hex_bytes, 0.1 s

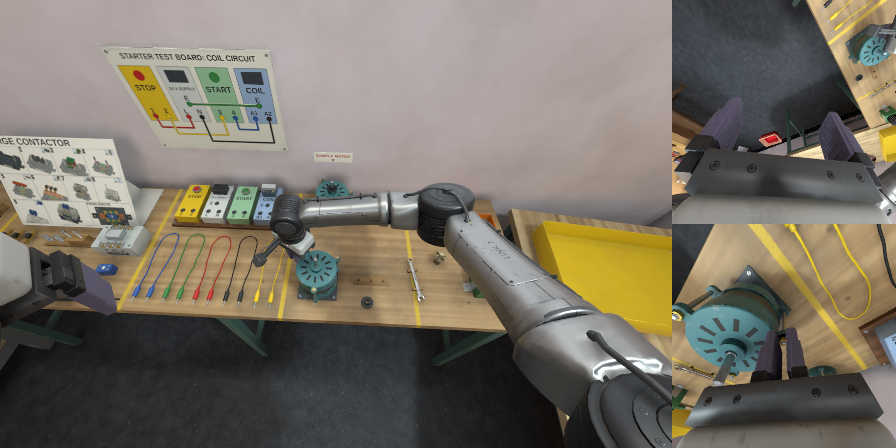R -107 641 362, 0 100 0, -82 0 57, 10. L -287 269 71, 0 100 0, 80 0 60, 94. Base. Camera 762, 0 81 59, 100 0 0

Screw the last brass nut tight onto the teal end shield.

8008008007F7809AAAFFE800800800800800800000800800800
